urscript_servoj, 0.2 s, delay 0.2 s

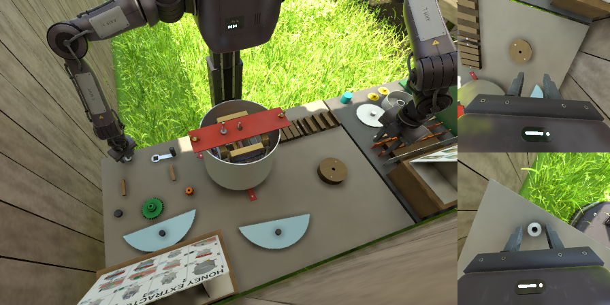R joints 59 82 -127 84 -35 -6 -120, 166 -573 30, -21 -15 -97, -57 82 0, 47. L joints 108 33 -128 64 -71 26 40, 603 313 325, 0 0 -100, 99 16 0, 39. Torso joints 811. Base. Camera 841 -281 945, -50 15 -85, 31 95 -1
servoj([1.0237, 1.4249, -2.2131, 1.4588, -0.6090, -0.1041, -2.0864]) # right
rq_move(145) # right
servoj([1.8837, 0.5699, -2.2374, 1.1202, -1.2346, 0.4465, 0.7006]) # left
rq_move(164) # left
set_torso([0.811])
set_base([0.000, 0.000, 0.0000])

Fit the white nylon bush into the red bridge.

servoj([0.9956, 1.3903, -2.2195, 1.4272, -0.5772, -0.0917, -2.0687]) # right
servoj([1.8844, 0.5714, -2.2371, 1.1223, -1.2346, 0.4455, 0.7011]) # left
set_base([0.000, 0.000, 0.0002])
